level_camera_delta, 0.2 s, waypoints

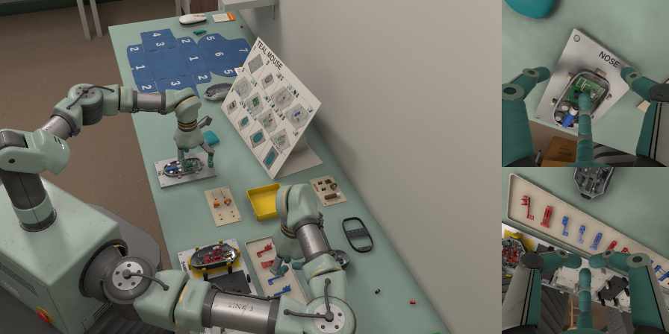R 108 1040 716, 0 100 1, 27 1 -96, 13, tips 0 -14 132, 12 7 132, -13 7 133. L -177 1143 1192, 1 100 0, 98 -1 -18, 73, tips 0 63 146, 55 -32 146, -5 -4 145. Base. Camera 1175, 1 70 72, 100 -1 0

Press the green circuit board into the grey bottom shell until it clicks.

R501501501500500500501t500500500i500500500m500500500 L500513502500500500505t500500500i500500500m492502505 B500500500
